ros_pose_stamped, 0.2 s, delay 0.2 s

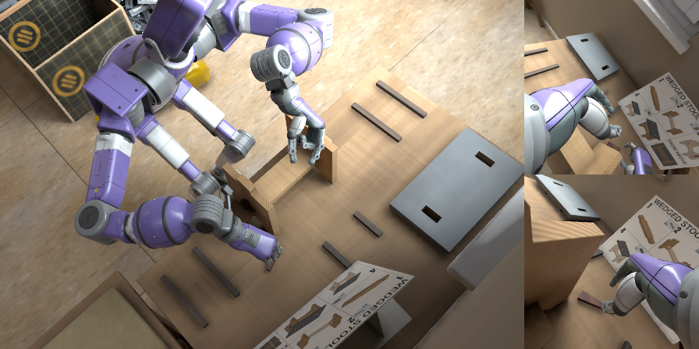R 603 -258 89, 3 3 -100, 97 25 4, 21, tips 15 22 124, 15 72 126, 7 43 74, -10 40 66. L 597 -76 292, 33 -77 -55, -60 -62 50, 17, tips 16 -25 125, 16 -70 126, 6 -43 74, -10 -40 66. Base. Camera 965 -508 1332, -36 29 -89, 79 61 -12
right_pose: {position: {x: 0.6028, y: -0.2581, z: 0.0887}, orientation: {x: 0.612, y: 0.791, z: 0.022, w: 0.004}}
right_gripper: {position: 0.0210}
right_thumb: {thumb_x: 0.0150, thumb_y: 0.0218, thumb_z: 0.1243}
right_index: {index_x: 0.0153, index_y: 0.0721, index_z: 0.1258}
right_middle: {middle_x: 0.0066, middle_y: 0.0435, middle_z: 0.0740}
right_ring: {ring_x: -0.0099, ring_y: 0.0405, ring_z: 0.0661}
left_pose: {position: {x: 0.5967, y: -0.0763, z: 0.2922}, orientation: {x: 0.850, y: -0.226, z: 0.293, w: 0.374}}
left_gripper: {position: 0.0169}
left_thumb: {thumb_x: 0.0155, thumb_y: -0.0246, thumb_z: 0.1248}
left_index: {index_x: 0.0155, index_y: -0.0696, index_z: 0.1255}
left_middle: {middle_x: 0.0065, middle_y: -0.0434, middle_z: 0.0742}
left_ring: {ring_x: -0.0099, ring_y: -0.0404, ring_z: 0.0660}
base: {forward: 0.0000, left: 0.0000, turn_left: 0.000}

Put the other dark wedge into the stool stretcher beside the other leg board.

right_pose: {position: {x: 0.6093, y: -0.2613, z: 0.0609}, orientation: {x: 0.600, y: 0.800, z: 0.001, w: 0.001}}
right_gripper: {position: 0.0211}
right_thumb: {thumb_x: 0.0152, thumb_y: 0.0215, thumb_z: 0.1243}
right_index: {index_x: 0.0153, index_y: 0.0722, index_z: 0.1258}
right_middle: {middle_x: 0.0061, middle_y: 0.0435, middle_z: 0.0736}
right_ring: {ring_x: -0.0099, ring_y: 0.0406, ring_z: 0.0658}
left_pose: {position: {x: 0.6014, y: -0.1206, z: 0.2999}, orientation: {x: 0.846, y: -0.146, z: 0.286, w: 0.426}}
left_gripper: {position: 0.0170}
left_thumb: {thumb_x: 0.0154, thumb_y: -0.0247, thumb_z: 0.1248}
left_index: {index_x: 0.0155, index_y: -0.0697, index_z: 0.1255}
left_middle: {middle_x: 0.0064, middle_y: -0.0433, middle_z: 0.0739}
